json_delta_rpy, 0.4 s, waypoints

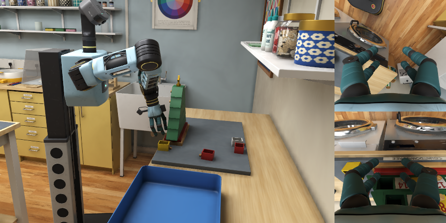R 386 -74 939, 28 -8 -96, 28 96 0, 45, tips 18 -31 131, 19 31 131, -19 31 131, -19 -31 131. L 303 400 1081, -1 0 -100, -30 95 0, 50, tips 19 33 131, 19 -33 131, -19 -33 131, -19 33 131. Base. Camera 313 -1292 1417, 8 95 -30, 100 -8 2

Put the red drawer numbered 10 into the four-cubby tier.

{"right": {"position": {"x": -28.9, "y": -30.0, "z": 32.1}, "rotation": {"roll": 0.7, "pitch": 1.8, "yaw": -1.1}, "grip": 0.42, "thumb": {"thumb_x": 0.0, "thumb_y": -1.0, "thumb_z": 0.0}, "index": {"index_x": 0.0, "index_y": 2.0, "index_z": 0.0}, "middle": {"middle_x": 0.0, "middle_y": 1.0, "middle_z": 0.0}, "ring": {"ring_x": 0.0, "ring_y": -1.0, "ring_z": 0.0}}, "left": {"position": {"x": -0.2, "y": 0.0, "z": 0.0}, "thumb": {"thumb_x": 0.0, "thumb_y": 0.1, "thumb_z": 0.0}, "index": {"index_x": 0.0, "index_y": -0.2, "index_z": 0.0}, "middle": {"middle_x": 0.0, "middle_y": 0.2, "middle_z": 0.0}, "ring": {"ring_x": 0.0, "ring_y": -0.3, "ring_z": 0.0}}, "base": {"forward": 0.1, "left": -0.1, "turn_left": 0.0}}
